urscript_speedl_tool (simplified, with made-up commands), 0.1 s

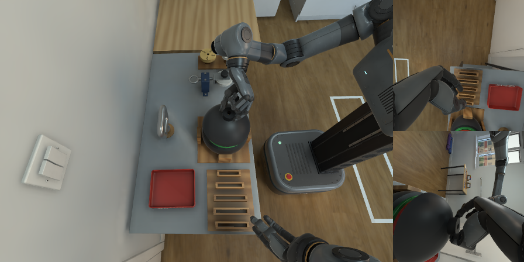R 85 553 317, -51 69 -51, 67 -5 -74, 21, tips 17 21 123, 26 72 125, 6 45 63, -14 43 56. L 132 541 -12, -55 56 62, -39 -83 41, 20, tips 17 -29 124, 25 -65 125, 6 -65 124, -14 -65 121. Camera 774, -3 91 42, 100 4 0

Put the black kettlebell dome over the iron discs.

right: speedl(in_tool([0.046, -0.005, 0.043, 0.00, 0.00, 0.00]), a=5)
right: rq_move(241)
right: set_thumb([0.000, 0.000, 0.000])
right: set_index([0.000, 0.000, 0.000])
right: set_middle([0.000, 0.000, 0.000])
right: set_ring([0.000, 0.000, 0.000])
left: speedl(in_tool([0.000, 0.000, 0.000, 0.00, 0.00, 0.00]), a=5)
left: rq_move(203)
left: set_thumb([0.000, 0.000, 0.000])
left: set_index([0.000, 0.000, 0.000])
left: set_middle([0.000, 0.000, 0.000])
left: set_ring([0.000, 0.000, 0.000])
